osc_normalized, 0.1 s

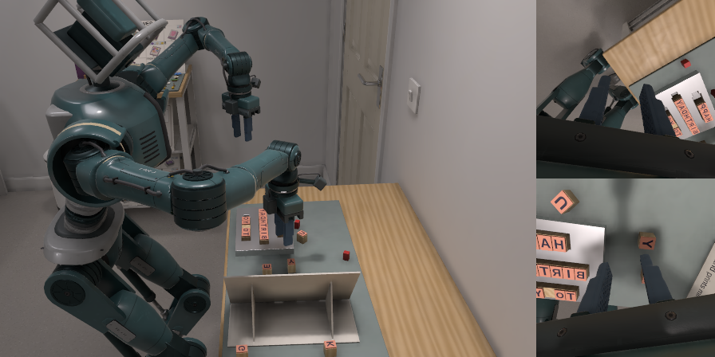R 437 -178 91, 0 0 -100, 34 -94 -1, 35. L 346 190 194, 1 0 -100, 69 -73 1, 36. Base. Camera 373 -1108 751, 3 88 -48, 100 -5 -3

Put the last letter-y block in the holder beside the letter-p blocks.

[0.035, -0.051, -0.034, 0.005, 0.000, -0.134, 0.37, 0.000, 0.000, 0.000, 0.000, 0.000, 0.000, 0.35, 0.000, 0.000, 0.000]
